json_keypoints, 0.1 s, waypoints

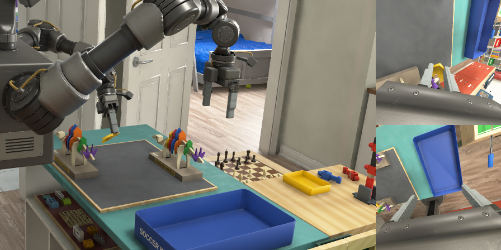R 566 -264 1164, 0 0 -100, 0 -100 0, 110. L 479 230 939, -1 -61 -79, -24 -77 59, 25. Camera -279 -1478 1577, 50 81 -30, 86 -50 9
{"right": {"points": [566.4, -263.9, 1284.4, 566.3, -198.8, 1164.5, 566.3, -328.8, 1164.4]}, "left": {"points": [480.0, 303.5, 1034.4, 473.4, 213.0, 952.7, 484.2, 247.9, 925.7]}}

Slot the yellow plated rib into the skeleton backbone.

{"right": {"points": [566.3, -263.8, 1284.5, 566.2, -198.8, 1164.5, 566.2, -328.8, 1164.5]}, "left": {"points": [453.4, 417.9, 1051.9, 440.6, 321.2, 980.0, 463.7, 338.4, 961.0]}}
